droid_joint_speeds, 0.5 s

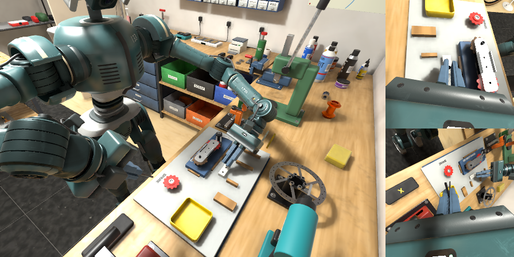R joints 93 71 -82 104 -58 80 -135, 430 -251 209, 1 57 -82, 21 80 56, 3. L joints 70 24 -75 61 -65 74 -77, 539 33 54, -20 -68 -70, -96 27 1, 7. Torso joints 446. Base. Camera 678 -404 557, -42 65 -64, 82 57 3

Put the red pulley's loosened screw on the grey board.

[0.00, 0.00, 0.00, 0.00, 0.00, 0.00, 0.00, 1.00, -0.02, -0.01, 0.00, -0.02, -0.01, -0.01, -0.03, 0.95, 0.000, 0.000, 0.000, 0.000]
